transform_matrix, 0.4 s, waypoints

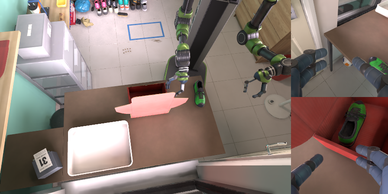R 600 -192 150, 58 -31 -75, -59 -80 -13, 57, tips 0 -37 145, 12 36 147, -12 36 146. L 549 268 248, 78 -31 -55, -37 -93 0, 43, tips 0 31 145, 12 -29 147, -12 -29 147. Base. Camera 1102 -293 1171, -37 -5 -93, -23 97 3
right matrix: 0.561 -0.589 0.581 0.600 -0.519 -0.797 -0.308 -0.192 0.645 -0.129 -0.753 0.150; gripper: 0.057; thumb: 0.000 -0.037 0.145; index: 0.012 0.036 0.147; middle: -0.012 0.036 0.146
left matrix: 0.509 -0.368 0.779 0.549 -0.202 -0.930 -0.307 0.268 0.837 -0.002 -0.548 0.248; gripper: 0.043; thumb: 0.000 0.031 0.145; index: 0.012 -0.029 0.147; middle: -0.012 -0.029 0.147
base: 0.000 0.000 0.000

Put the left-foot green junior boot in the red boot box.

right matrix: 0.754 -0.146 0.640 0.532 -0.145 -0.988 -0.054 -0.070 0.640 -0.052 -0.766 0.145; middle: -0.012 0.036 0.147
left matrix: 0.509 -0.368 0.779 0.549 -0.203 -0.930 -0.307 0.268 0.837 -0.002 -0.547 0.248; index: 0.012 -0.030 0.147; middle: -0.012 -0.030 0.147
